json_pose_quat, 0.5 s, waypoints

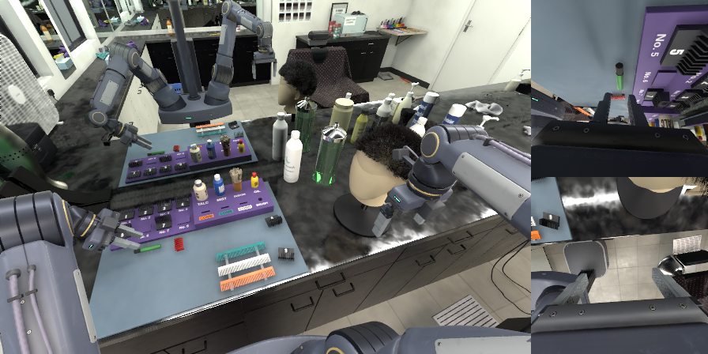R 261 -419 244, 0 0 -100, 0 -100 0, 110. L 531 248 71, -8 -65 -76, 99 -12 0, 28. Base. Camera 52 -25 682, 71 -22 -67, -29 -96 0
{"right": {"position": [0.261, -0.419, 0.244], "rotation": [0.000, 1.000, 0.000, -0.001], "gripper": 0.110}, "left": {"position": [0.531, 0.248, 0.071], "rotation": [0.233, 0.700, 0.622, -0.261], "gripper": 0.028}, "base": [0.000, 0.000, 0.000]}

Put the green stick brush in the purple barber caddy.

{"right": {"rotation": [0.001, 1.000, 0.000, 0.000]}, "left": {"position": [0.528, 0.245, 0.059], "rotation": [0.267, 0.659, 0.648, -0.272]}, "base": [0.000, 0.001, 0.000]}
